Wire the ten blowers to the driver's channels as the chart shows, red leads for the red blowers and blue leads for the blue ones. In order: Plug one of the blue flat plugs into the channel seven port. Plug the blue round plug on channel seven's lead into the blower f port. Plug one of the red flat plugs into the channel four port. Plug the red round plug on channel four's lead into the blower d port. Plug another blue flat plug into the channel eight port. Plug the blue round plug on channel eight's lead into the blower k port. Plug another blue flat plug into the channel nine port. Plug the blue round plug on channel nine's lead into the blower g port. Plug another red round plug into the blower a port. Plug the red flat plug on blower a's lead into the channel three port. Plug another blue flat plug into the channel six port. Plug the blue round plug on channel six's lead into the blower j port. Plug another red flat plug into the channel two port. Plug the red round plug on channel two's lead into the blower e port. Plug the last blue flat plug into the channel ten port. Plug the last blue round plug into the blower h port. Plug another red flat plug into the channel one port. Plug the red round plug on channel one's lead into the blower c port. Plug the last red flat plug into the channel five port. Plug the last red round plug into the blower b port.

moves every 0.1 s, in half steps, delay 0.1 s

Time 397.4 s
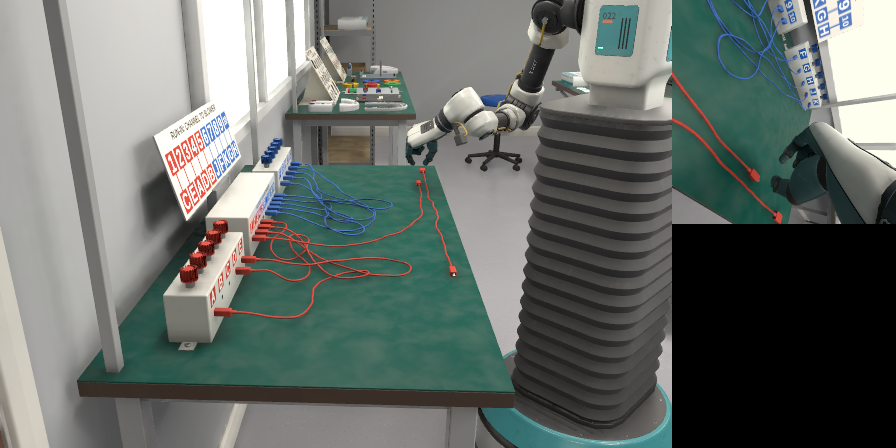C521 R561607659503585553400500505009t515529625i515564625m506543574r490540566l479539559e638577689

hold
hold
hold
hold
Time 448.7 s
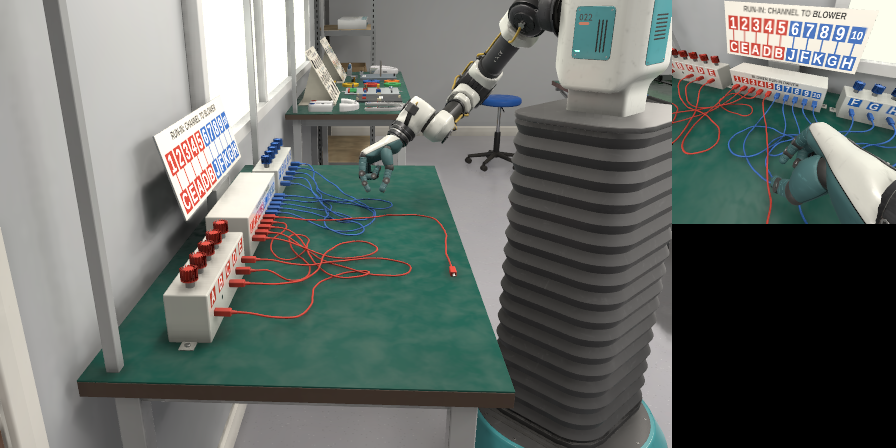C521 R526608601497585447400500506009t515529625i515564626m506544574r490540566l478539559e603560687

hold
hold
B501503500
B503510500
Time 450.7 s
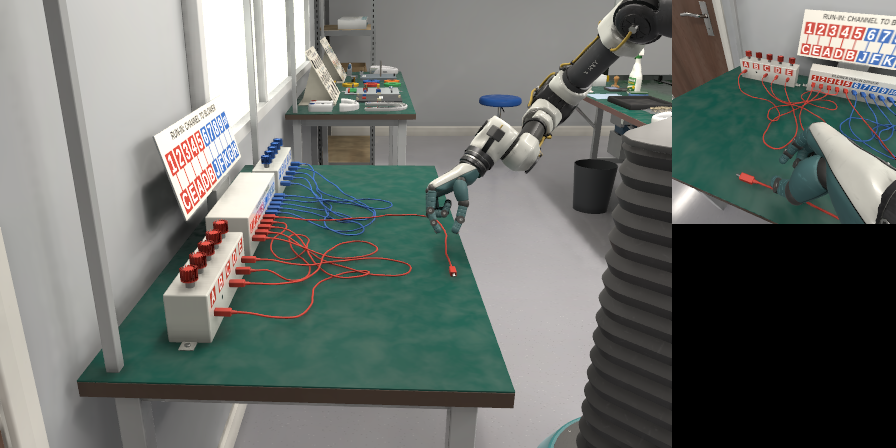C521 R557608530496585448400499507009t515529625i515564626m506544574r490540566l478539559e636560616

hold
hold
hold
hold
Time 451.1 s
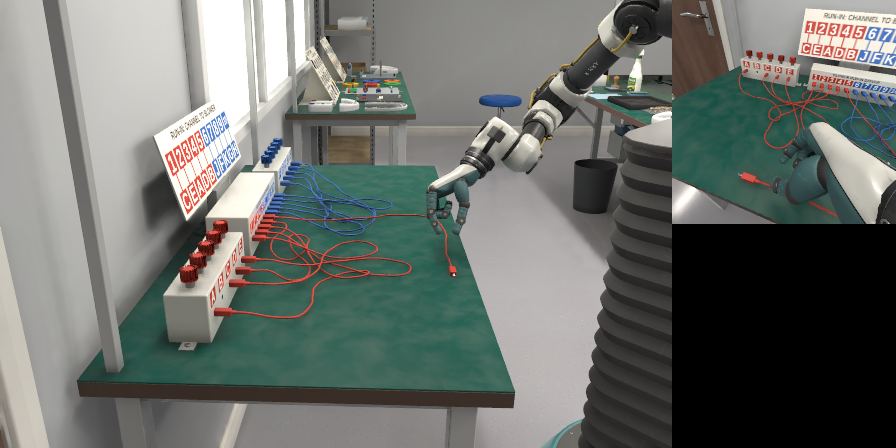C521 R557608530496585447400500507009t515529625i515564626m506544574r490540566l478539559e636560615

hold
hold
hold
hold
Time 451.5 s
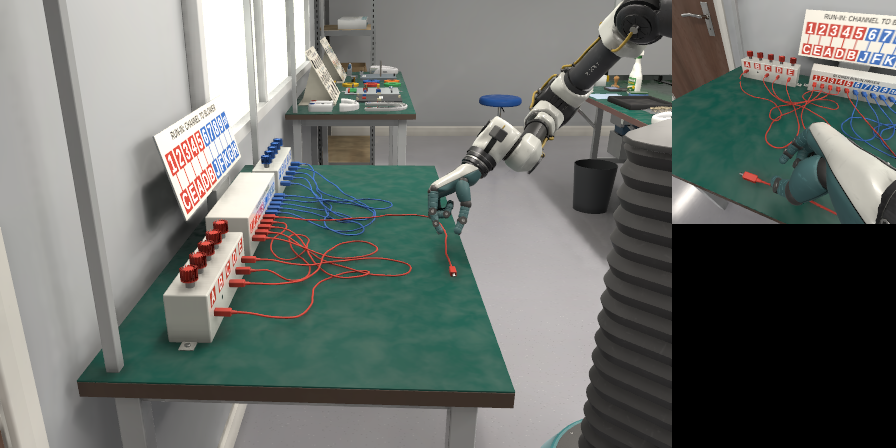C521 R558608529496585447400499507009t515529625i515564626m506544574r490540566l478539559e637561615

R500504484
R501510467
R503520453
R501526449500498500500
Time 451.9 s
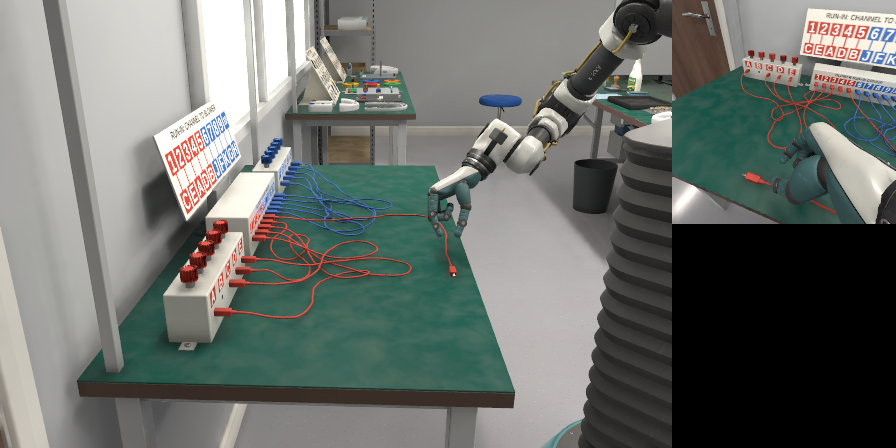C521 R558609527496585447400500507009t515529625i515564626m506544574r490540566l478539559e640567609

R502536454
R500542466
R501542480
R502534491
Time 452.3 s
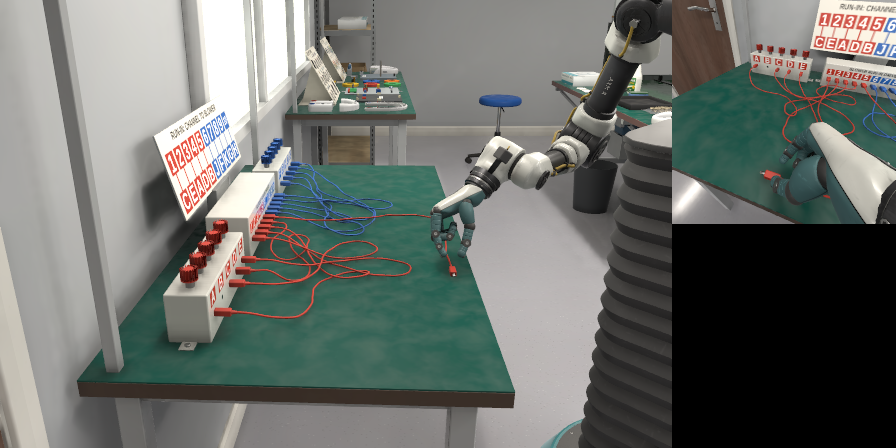C521 R558617517496585447400500506009t515529625i515564626m506544574r490540566l478539559e648581592

R500524497500500500500
R501514498
R501506498
hold
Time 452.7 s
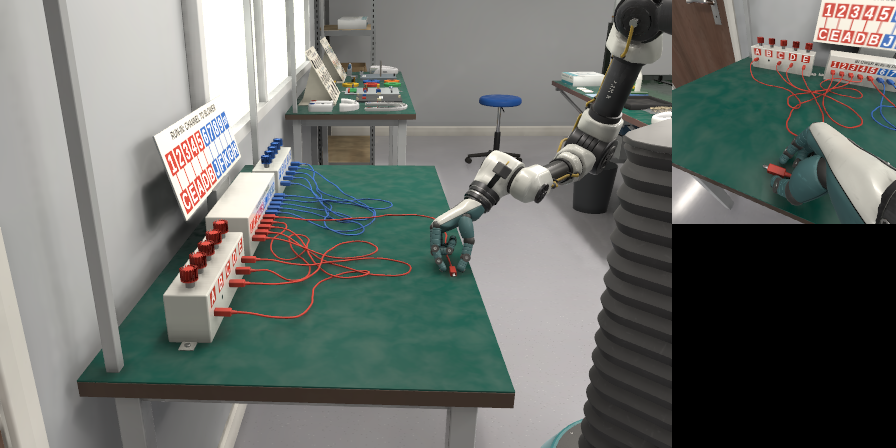C521 R558623516497585447400500506009t515529625i515564626m506544574r490540566l478539559e650582588

hold
Rt500505500i501494500
hold
Ri501494500
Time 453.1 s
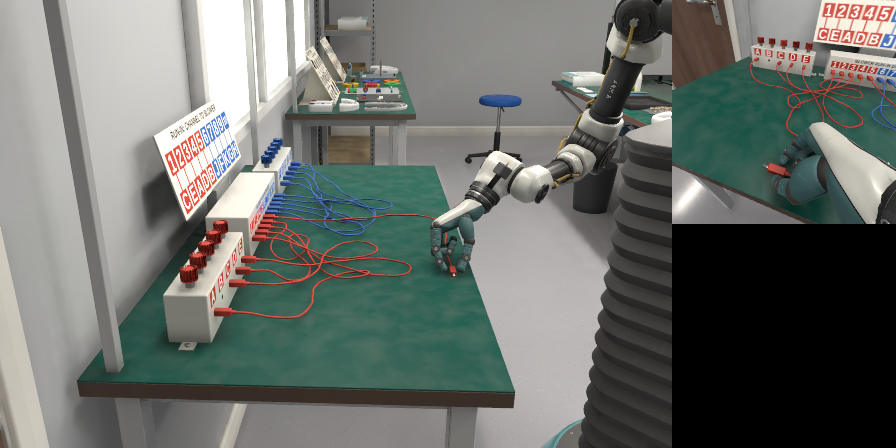C521 R558623516497585447400500506007t515531625i515562626m506544574r490540566l478539559e650582588

Rt499507500i500494500
Ri500494500
Rt499508499i500498499
Rt500508498i501494498
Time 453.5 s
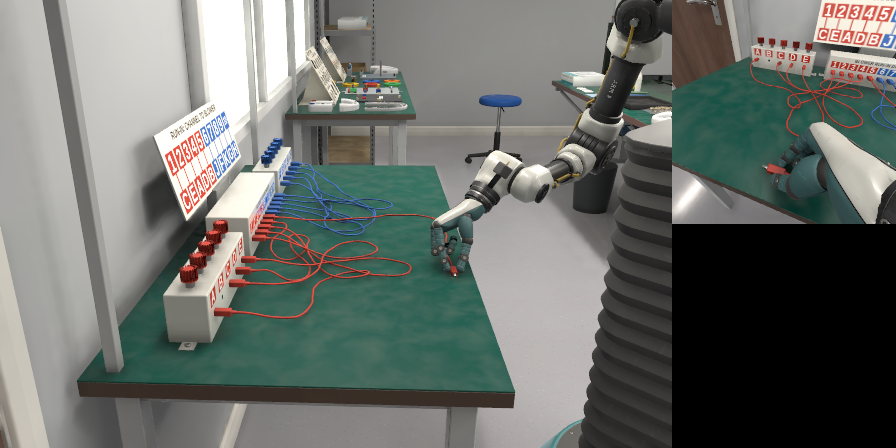C521 R558623517497585447400500506002t516533626i516557627m506544574r490540566l478539559e650582588

Rt500513496i502489496m500500498r500500498l501500499
Rt501518493i503484494m500500497r500500497l501500497
Ri503484494m500500497
Rt501519494i503483494m500500497r500500497
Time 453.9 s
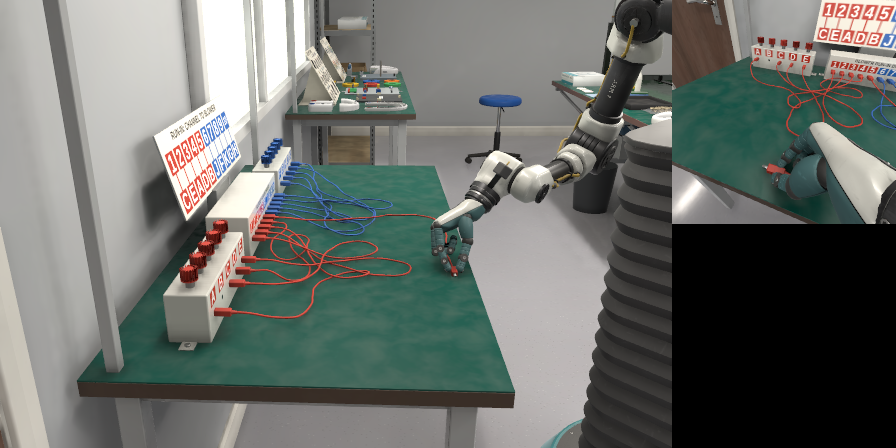C521 R558623516497585447400500506001t516534625i516556626m506544572r490540564l479539557e650582588

Rm500500497r500500497l501501498
Rm500500497l501501498
Rm500500497r500500497l500501498
hold
R498496499t502525491i503477490m500500497r500501497l500500498
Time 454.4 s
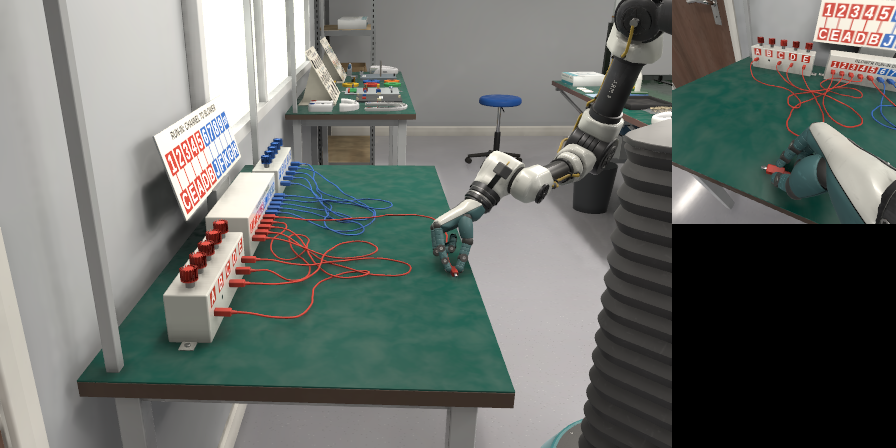C521 R558623516497585447400500506001t516534625i518556626m506544568r490540560l479540554e650582588

R498488499t502526490i503476489m500500497l500501498
R498470499t502523491i503478490m500500497r500501498
R500452500500502500500t502516495i503485495m500501498r500501498l500501498
R495442506500508500500t502513496i502487496m500501498
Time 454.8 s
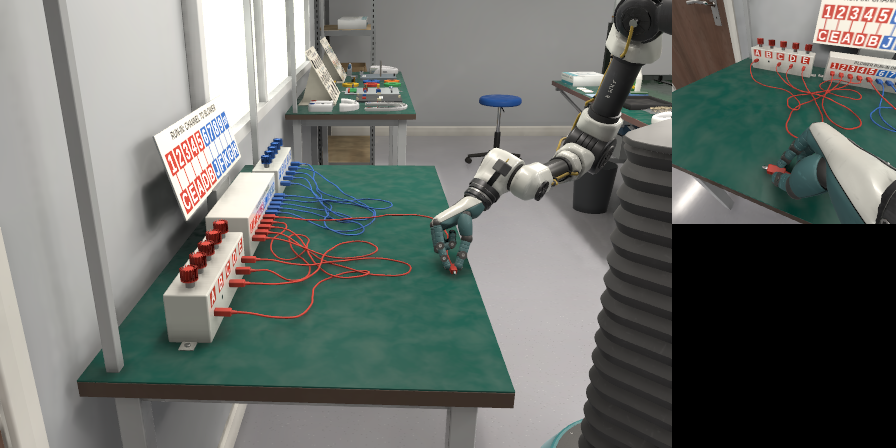C521 R558620517497585447400500506000t515535625i516556626m506544564r490541558l478541552e649582589

R485436518500520500500i501487495r500501499
R477444530500530500500r500502499
R473460535500534500500
R471474535500536500500t502516495i503484494
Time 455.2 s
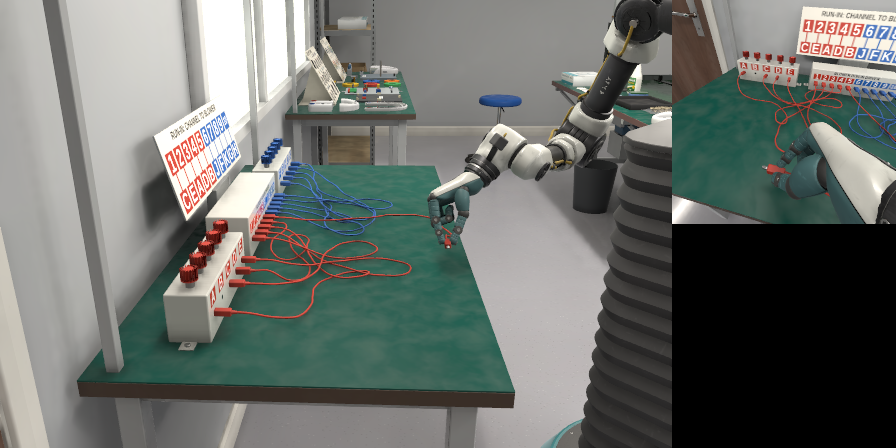C521 R554608521490585448402500519001t516534625i516556626m506545563r490542556l478542551e644579594

R471482535500536500500t501514496i502487496
R471486535502536501500
R471490535503536500500i502486495
R471492535501538498500t502514495i503485494
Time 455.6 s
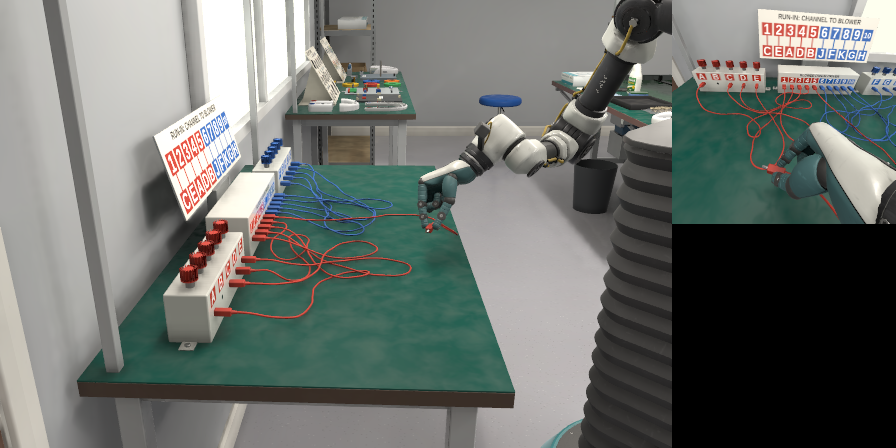C521 R548604529476585452410500544001t516535625i516557627m507545562r490543556l478542551e641578595

R471492535500538500500t502513496i503486495
R472492534502536501500i502487495
R472492534502536501500
R469492534500538500500
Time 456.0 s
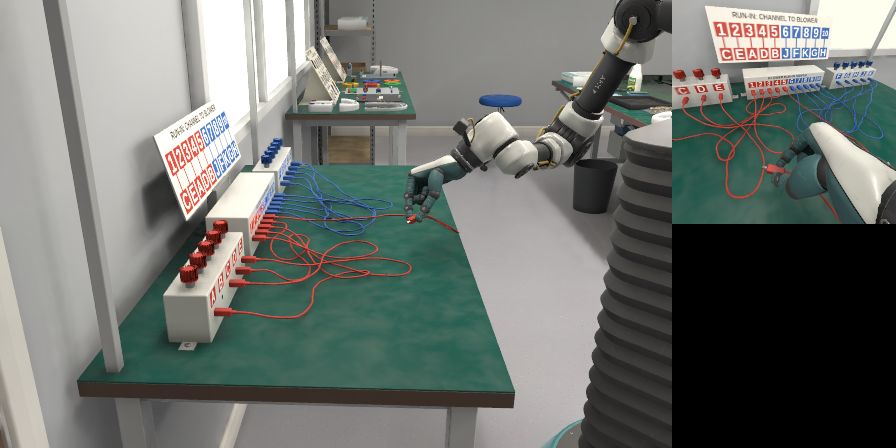C521 R541603538465585461426500567001t516534625i517556626m507545562r490543556l478542551e637579591

R469492534500538500500
R471492535501536498500
R471492535501536498500
R469492534502536501500
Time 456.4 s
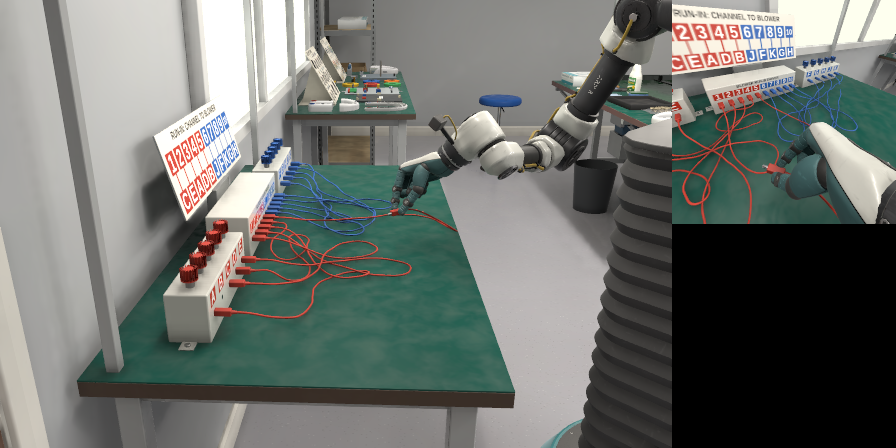C521 R534602546456585471446501584001t516534625i516556626m507545562r490543556l478542551e631579587

R469492534502536501500
R471492535500536500500
R471490535500538500500
R469490534501536498500
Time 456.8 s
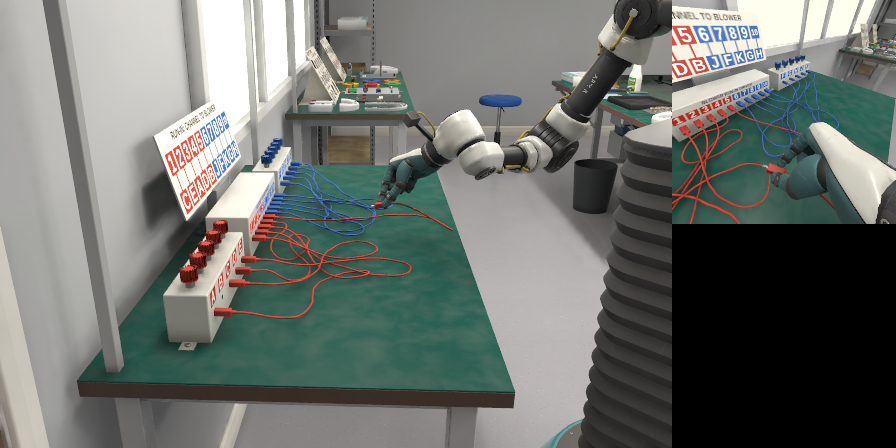C521 R527601554450585484471501596001t516534625i516556626m507545562r490543556l478542551e623579581

R469490534503536500500
R469490534502536501500
R473492532500534500500
R476492529500530500500
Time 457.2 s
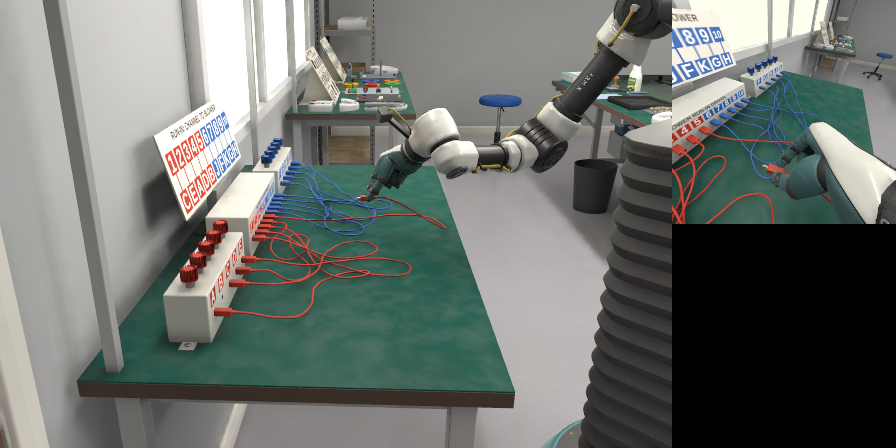C521 R519599562447585499498500600001t516534625i516556626m507545562r490543556l478542551e615577575

R481494523500524500500
R488494514500516500500
R496494505
hold
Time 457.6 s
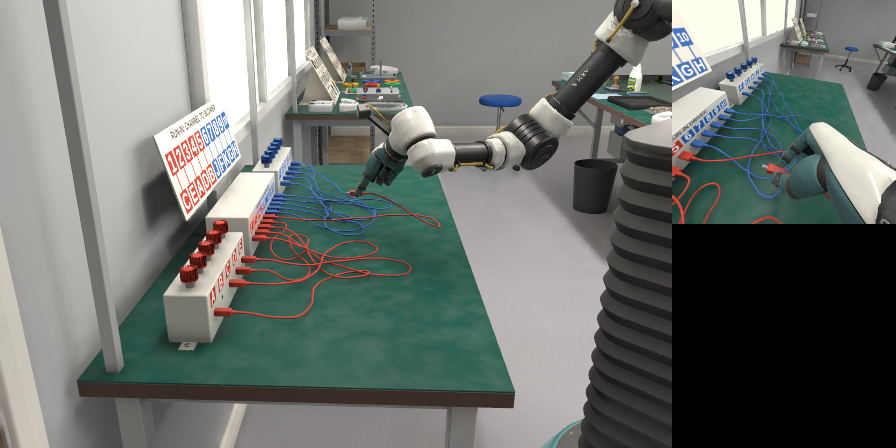C521 R515599568448585508516500599001t516534625i516556626m507545562r490543556l478542551e608574570

hold
hold
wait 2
R504496501
hold
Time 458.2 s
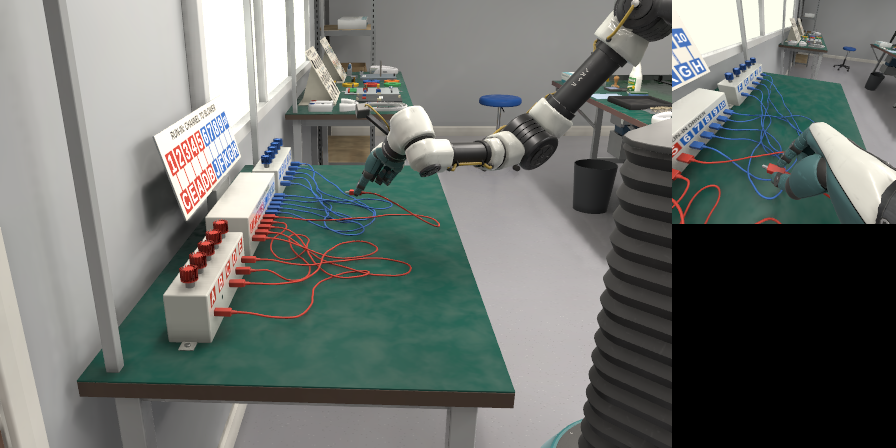C521 R515599568448585508516500599001t516534625i516556626m507545562r490543556l478542551e608574570

hold
hold
B501501500
B505502500
B512505500
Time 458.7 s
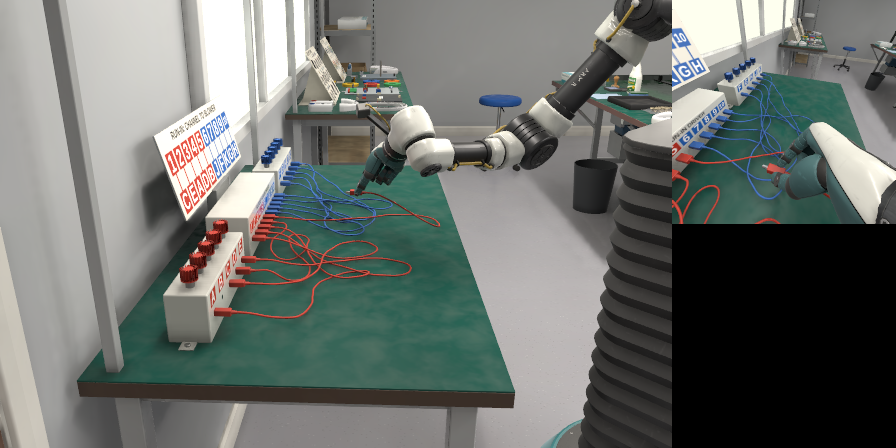C521 R515599568448585508516500599001t516534625i516556626m507545562r490543556l478542551e608574570

B518508500
R498498493 B524511500
B529513500
B534515500
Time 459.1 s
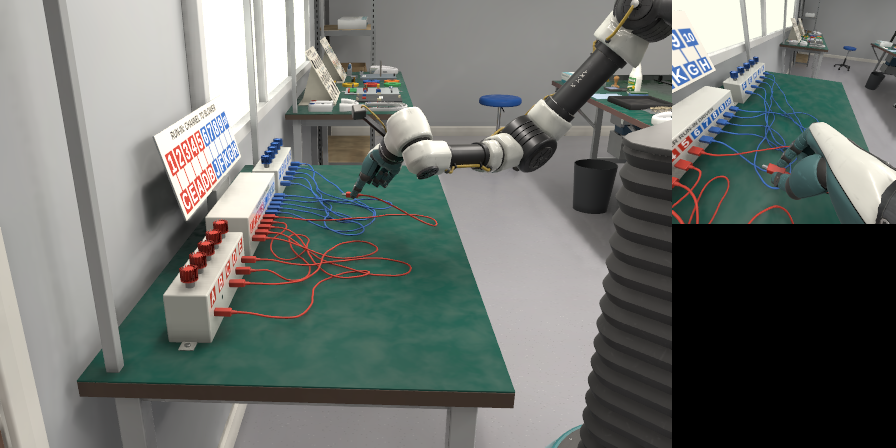C521 R512598562448585508516500599001t516534625i516556626m507545562r490543556l478542551e605574563

B539517500
B543518500
B546520500
B548522500
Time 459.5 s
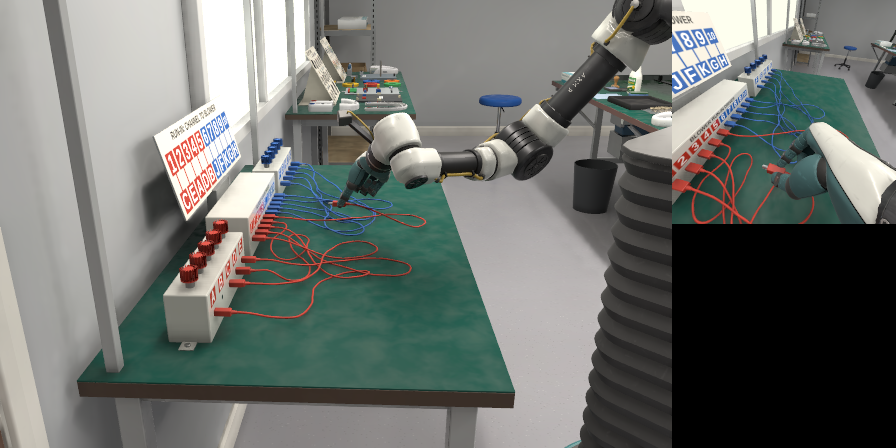C521 R504598546448585508516500599001t516534625i516556626m507545562r490543556l478542551e597574548

B550523500
B551523500
B552523500
B552522500
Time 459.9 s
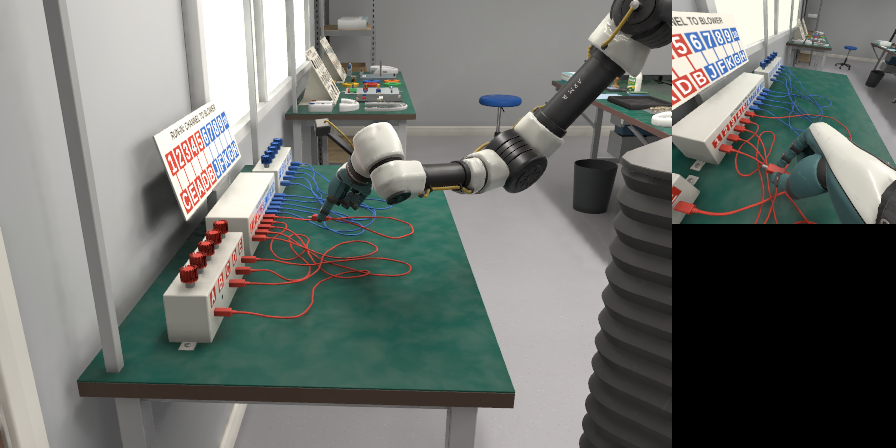C521 R494598524448585508516500599001t516534625i516556626m507545562r490543556l478542551e587574526

B552522500
B550522500
B547521500
B543519500
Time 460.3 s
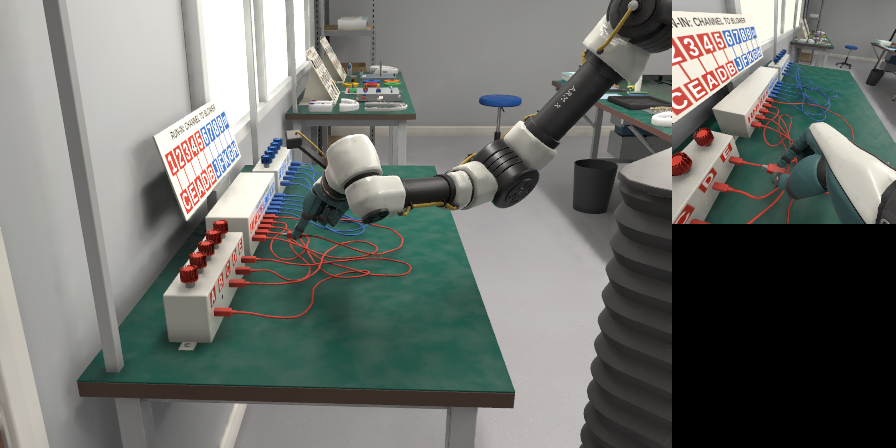C521 R483599502448585508516500599001t516534625i516556626m507545562r490543556l478542551e576574504

B540518500
B536516500
B531514500
B526511500
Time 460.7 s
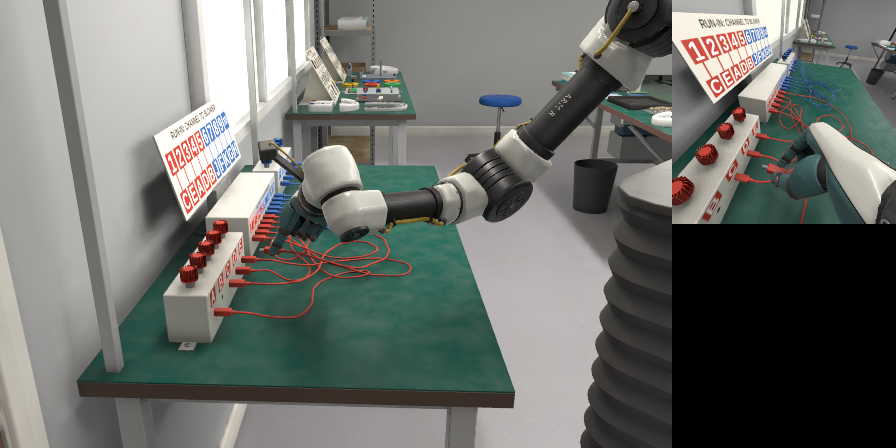C521 R475598485448585508516500599001t516534625i516556626m507545562r490543556l478542551e568574487

B521509500
B514506500
B508504500
hold
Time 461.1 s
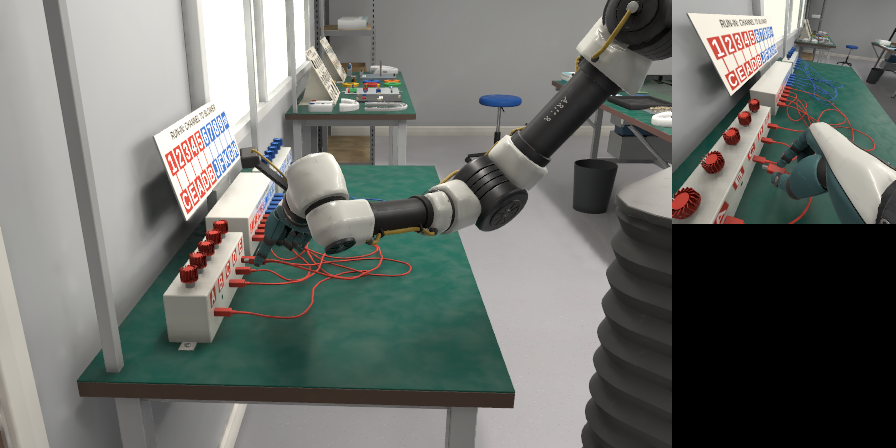C521 R470599476448585508516500599001t516534625i516556626m507545562r490543556l478542551e564574479

hold
hold
hold
hold
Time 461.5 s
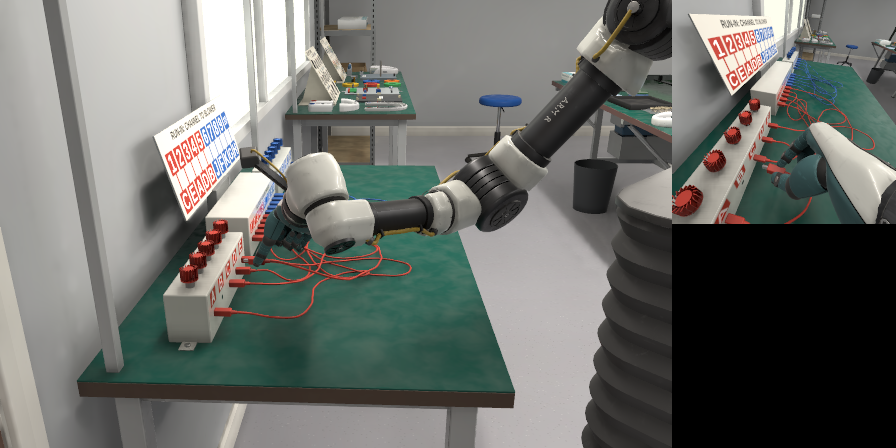C521 R471598476448585508516500599001t516534625i516556626m507545562r490543556l478542551e564574478

hold
hold
hold
R500510497500496500500
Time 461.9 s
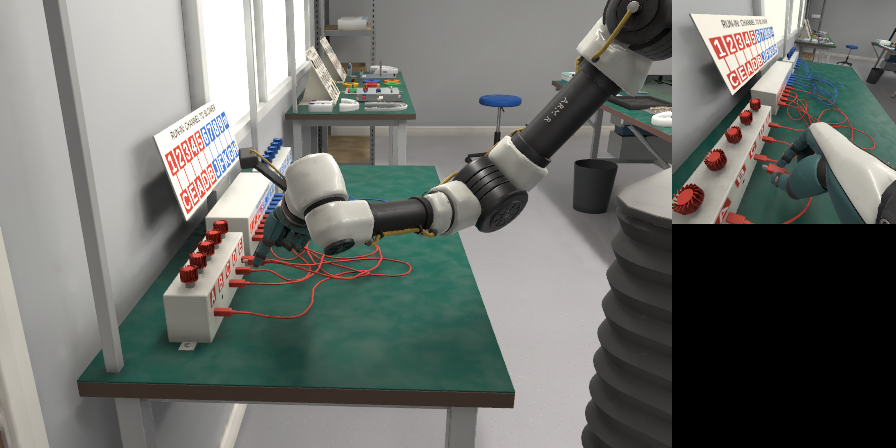C521 R470598475448585508516500599001t516534625i516556626m507545562r490543556l478542551e563574477

R497526495500494497500
R491542492500492497500
R481548492500492497500
R477544496t501515495i503485495
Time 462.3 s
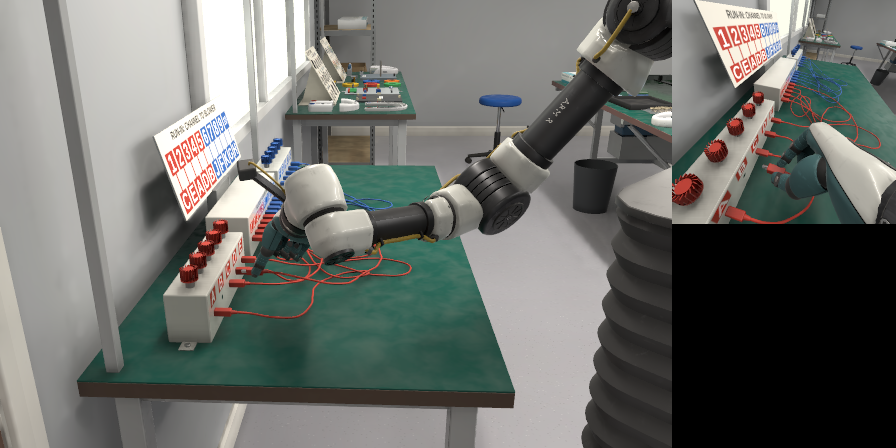C521 R469604474449586506512500599001t516534625i516556626m507545562r490543556l478542551e564574476

R477536499
R484526500t501517495i503483494
R490516499t501513496i501486495
hold
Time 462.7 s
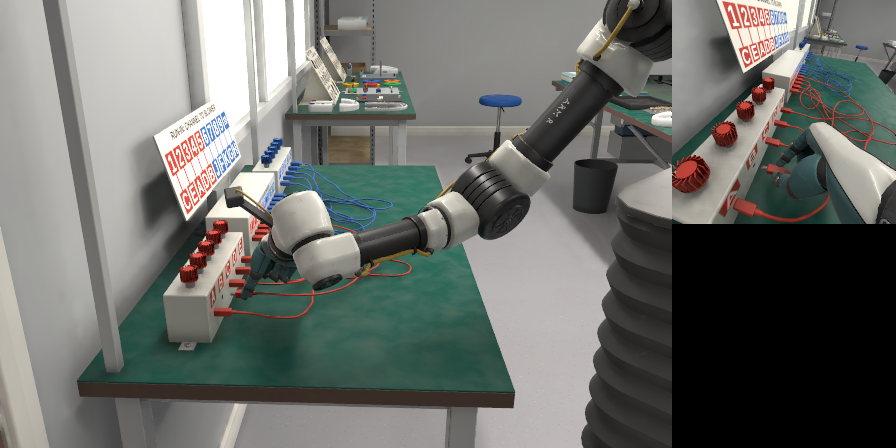C521 R464613474450587505510500599001t515535625i517556627m507545562r490543556l478542551e562574471

Rt502513496
R503496500
hold
hold
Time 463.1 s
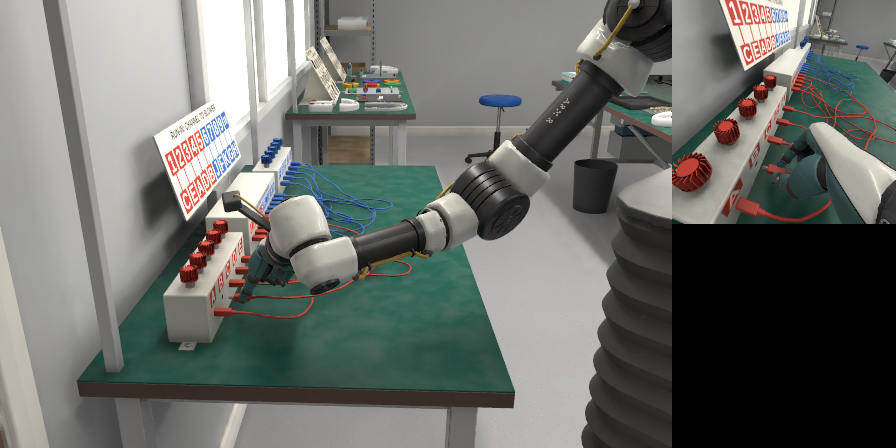C521 R463614474450586505510500599001t515534625i516556626m507545562r490543556l478542551e562574470

R500496500500502503500
R498496499501506506500
R496496499501506506500
R494496501
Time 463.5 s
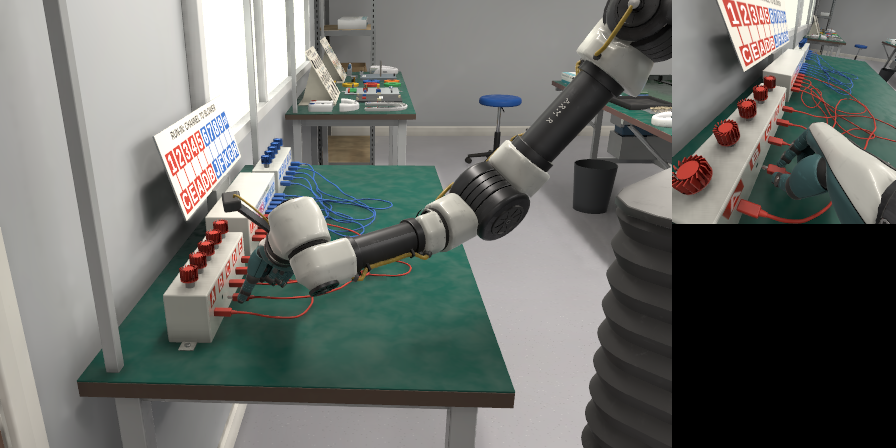C521 R463614474448585506512500599001t515534625i516556626m507545562r490543556l478542551e562574469

R492496501
R490496499
R491496498500502500500
R493494499500504500500
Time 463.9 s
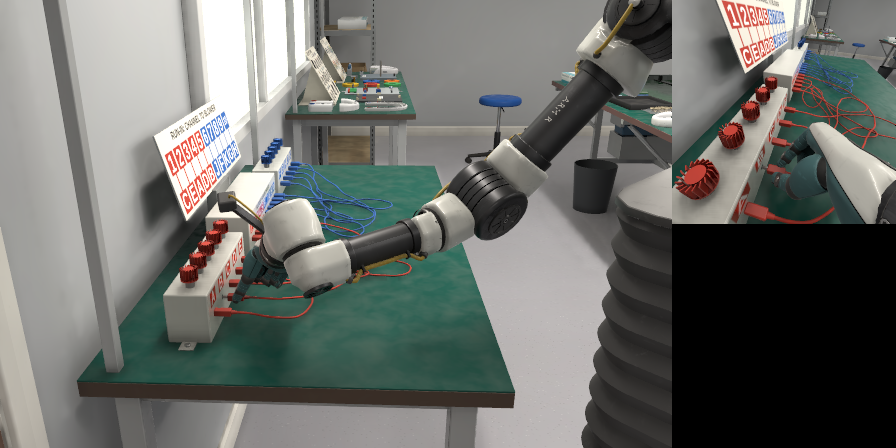C521 R461614474448585507513500599001t515535625i516556626m507545562r490543556l478542551e560573467

R494494498500504500500t503515495i503484494
Rt504518494i503482493
Rt505520493i504479491
R497498500t505522492i504477490
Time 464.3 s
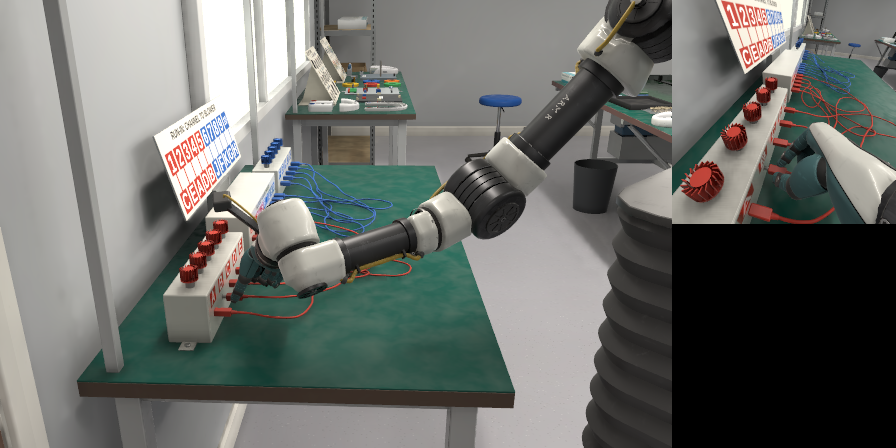C521 R460614474448585508516500599001t514535625i516556626m507545562r490543556l478542551e558572465

Rt506527489i506472487
R496498499500502503500t506531486i506469484
R491498498500506503500i506468483
R488496495500508500500t507531486
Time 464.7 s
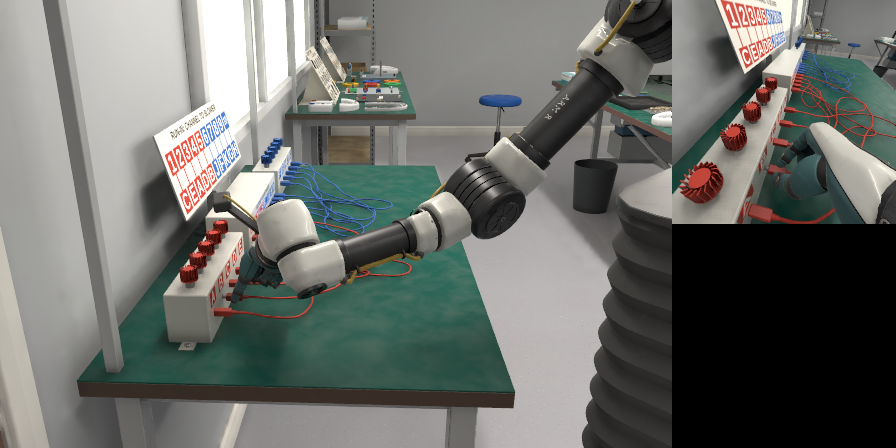C521 R460614474448585509517500599000t514536625i516556626m507545562r490543556l478542551e558572465

R487494494500508500500
R484496494499510502500
R483498496499508502500
R484496497500502503500t510529487i507468484
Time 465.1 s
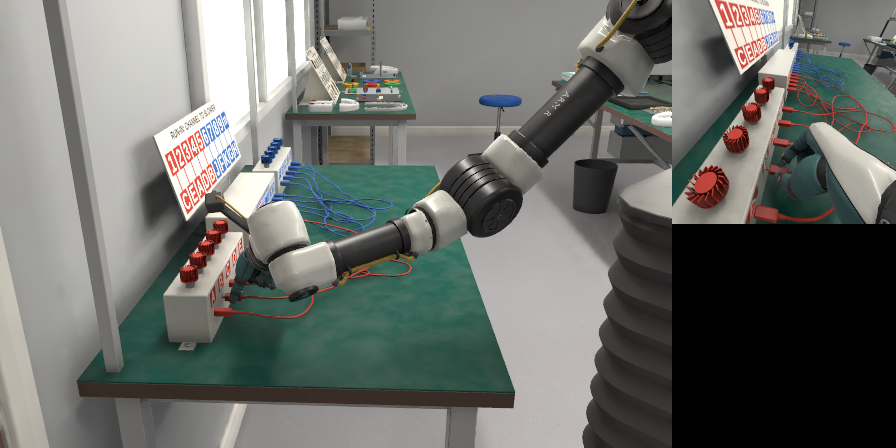C521 R459614474449585512523500597000t512537624i516556626m507545562r490543556l478542551e555569461

R487498497500496503500
R488498498
R488498498499496502500
hold
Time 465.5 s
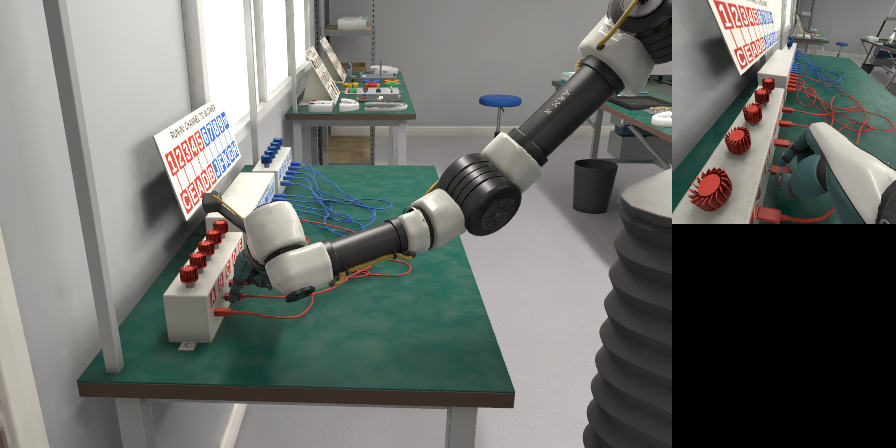C521 R458614474449585513524499597000t511538624i516557627m507545562r490543556l478542551e554568460

Rt513528488
Rt513525490i506470486
R495498496499506502500t513520492i505475489
R503498497500510500500t510514495i503482493
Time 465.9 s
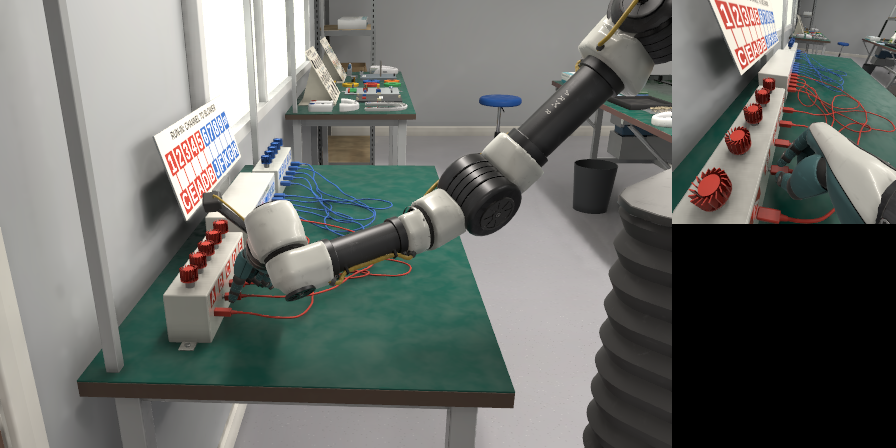C521 R458614474449585512523500597000t511537624i516557627m507545562r490543556l478542551e555568460

R503498497500508500500t503505499i501494498
Rt498500500i500502500
Rt498498500i499504500
Rt499496500i499505500
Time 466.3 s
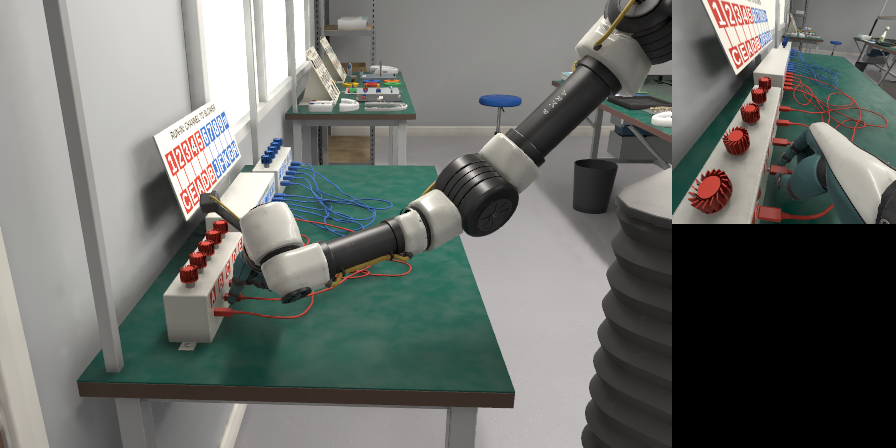C521 R458614473450585515528500596002t511535624i516559627m507545562r490543556l478542551e554568459

Rt502493500i499507499m500499505r500498504l500499504
Rt503496500i500504499m500499504l500499503
Rt503498500i500501499m500499508r500498507l501498506
Rm500500505l500499503
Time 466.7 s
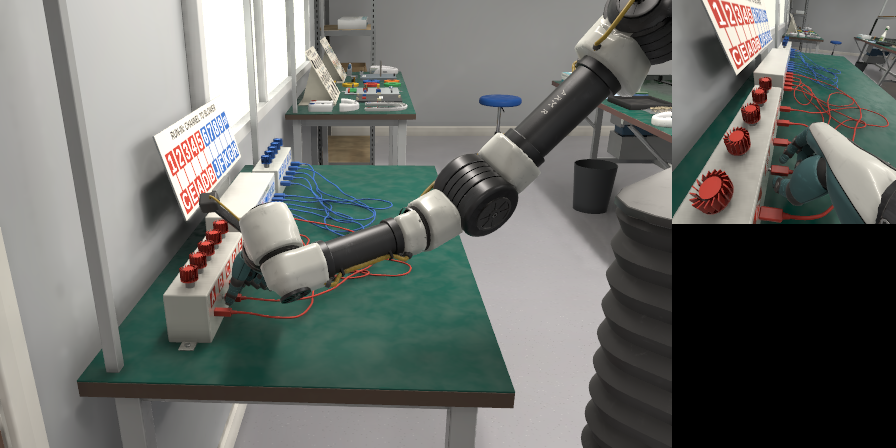C521 R458614473450585515528500596009t513530624i515565626m507544566r490541559l478540554e554568459

R508496499t501501500
R516496500t501501500i500499500m500500502r500500502l500500502
R521498500502494501500m500500502r500500502
R521498500502488504500i500499500
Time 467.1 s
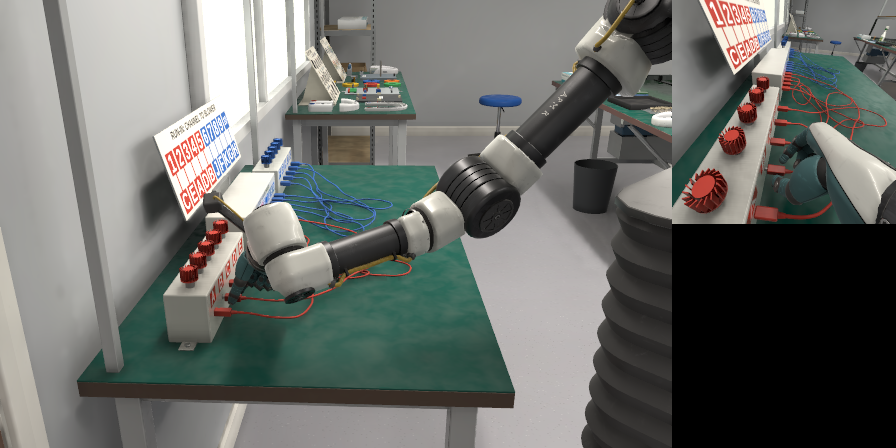C521 R460614473450585514527500596008t514531624i515564625m507543571r490541564l478539557e555569460

R519500503501482506500m499500502r500500502l501500502
R514502502501480506500m499500502
R510502503500480503500
R506500502500482503500m500500501
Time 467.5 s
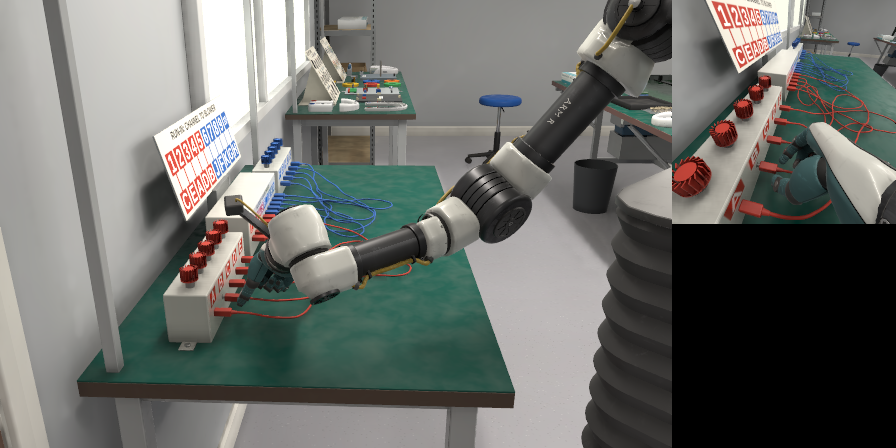C521 R463615473445583508515500599008t515531624i515563625m506543574r490541566l479539559e562574467

R504498501500488503500
R504500498500492503500
hold
hold
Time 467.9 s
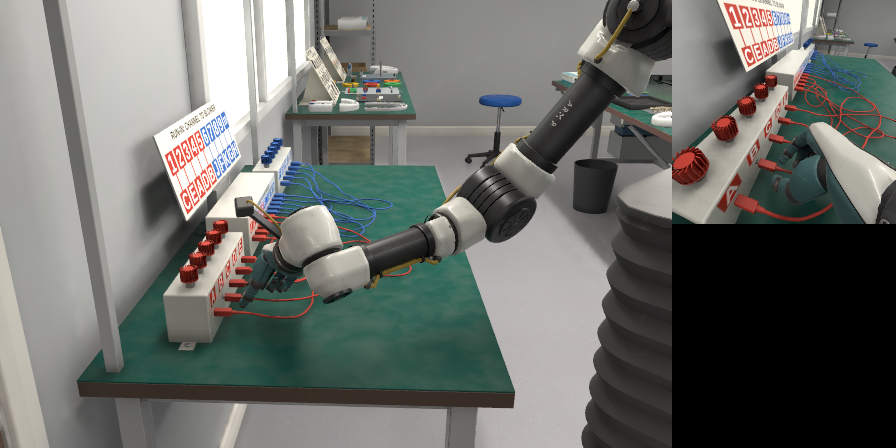C521 R464616473444582504506500600007t515531624i515563625m506543574r490541566l479539560e565576472

R503496500
Rt500505500i500495500
hold
Rt500505500i500494500
Rt501505500i501494500
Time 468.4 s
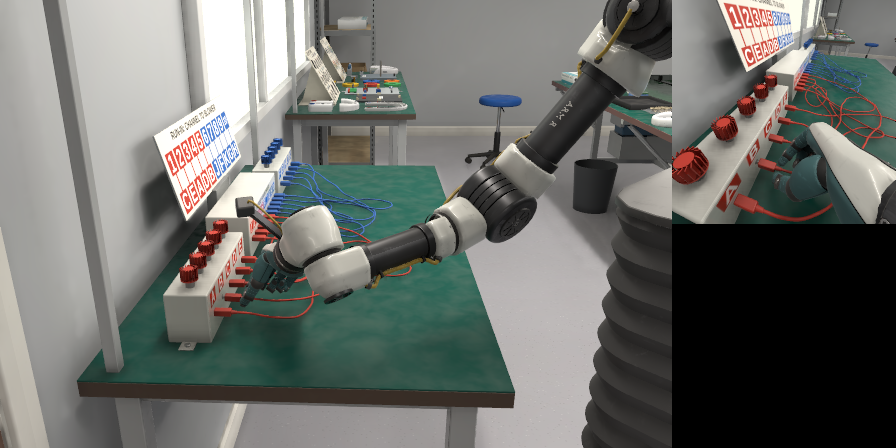C521 R464616473443582504506500600001t515535624i516559626m506543574r490541566l479539560e565576472

Rt500504500i501494500
Rt500504500i501494500
Rt500505500i501494499
Rt500505500i501493499
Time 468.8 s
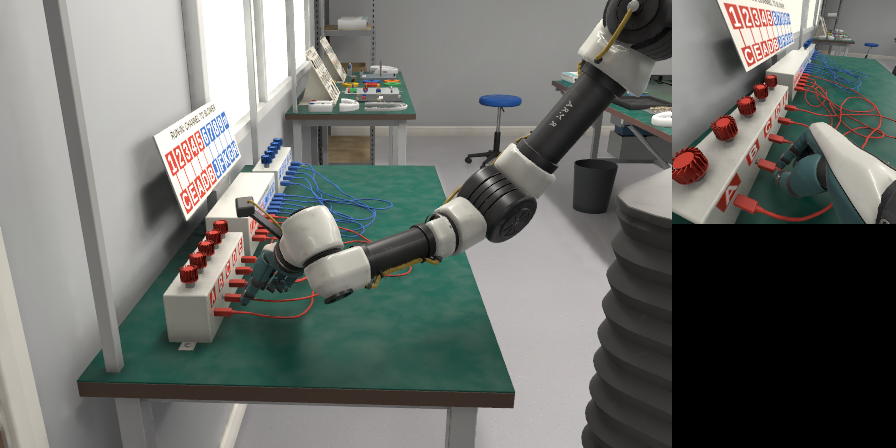C521 R464616474443582504506500600000t515538625i516554626m506543574r490541566l479539560e565576472

Rt500507499i501493498
Rt500507499
Rt500505498i500495498
Rt501507497i501493497m500500498r500500498l500500498
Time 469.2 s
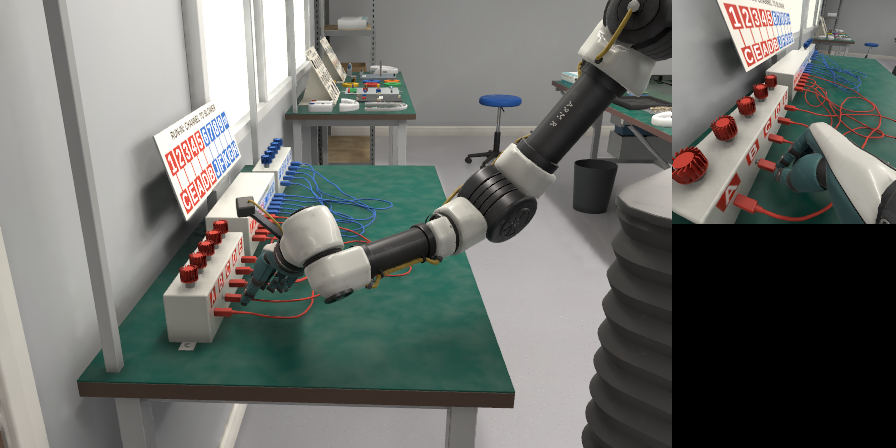C521 R464616473443582504506500600000t514539626i517552626m506543574r490541566l479539560e565576472

Rm500500497r500500497
Rt501509498i501494498m500500497l500500497
Rm500500497r500500497
Rt501510498m500500497l500501498
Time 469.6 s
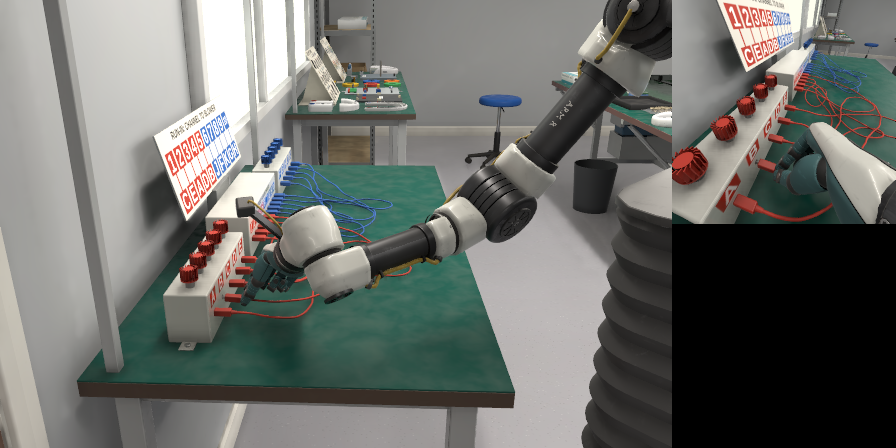C521 R464616474443582504506500600000t514539625i517549625m506543571r490541563l479539557e565576472

Rr499501498
R498496499t501512497i501493498m500500498r499501498l500501498
R497494497m500501498r500501498
R493494496t502513496i502491497m500501498r500501497l500500498
R488494495t502514496i502488496m500500497l500501498
